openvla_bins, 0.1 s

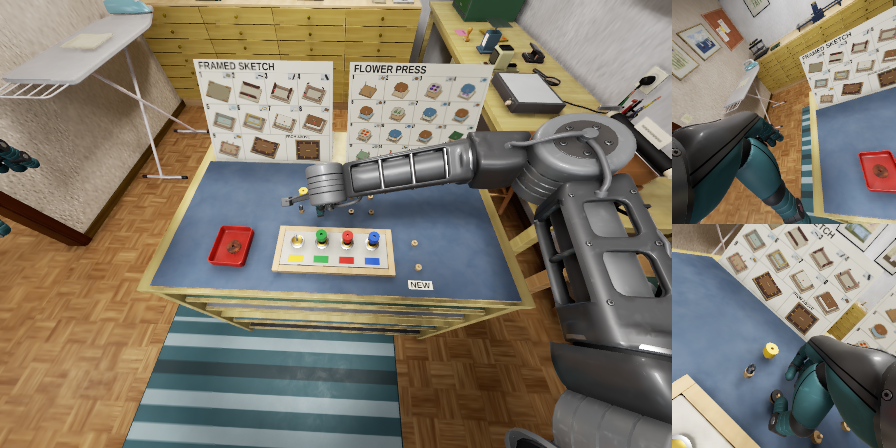R -49 -54 639, 0 53 84, -16 -83 53, 15, tips 18 26 107, 17 68 107, 6 44 74, -10 40 66. L -412 -41 283, 0 53 85, 41 77 -49, 96, tips 15 12 123, 21 -106 124, 4 -106 125, -13 -107 122. Base. Head -24 58. Camera 1430, 0 -53 -85

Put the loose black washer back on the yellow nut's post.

129 130 134 128 128 128 41 128 128 128 128 128 128 128 128 128 128 128 128 128 128 128 128 128 128 255 128 128 128 128 128 128 128 128 128 128 128 128 128 128 128 128 128
